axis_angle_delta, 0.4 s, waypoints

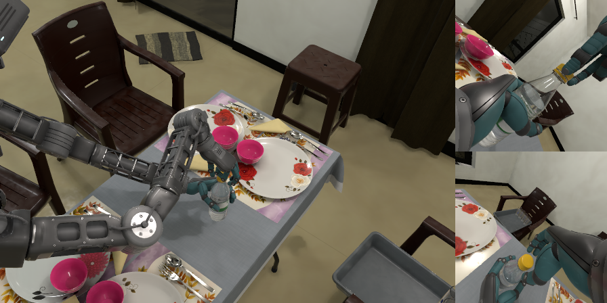R 673 -142 955, 0 0 -100, 59 -81 1, 45, tips 13 17 124, 25 76 125, 6 78 125, -10 42 58. L 680 -165 848, 21 -97 -12, -98 -21 1, 53, tips 14 -11 124, 21 -80 125, 5 -77 125, -12 -80 121. Base. Camera 178 -882 2026, 38 56 -73, 87 -49 8

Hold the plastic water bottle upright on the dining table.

right position: -0.1 0.1 0.7; rotation: -0.02 -0.02 1.00 4.3; gripper: 6.4; thumb: 0.1 -1.0 -0.1; index: -0.1 1.0 0.0; middle: 0.0 0.9 0.0; ring: 0.0 -0.2 0.7
left position: 0.1 -0.1 0.0; rotation: 0.62 -0.67 -0.41 0.6; gripper: 9.6; thumb: 0.1 2.3 -0.1; index: 0.1 -2.5 -0.1; middle: -0.1 -2.8 0.1; ring: 0.0 -2.6 0.1
base: 0.0 0.0 0.0
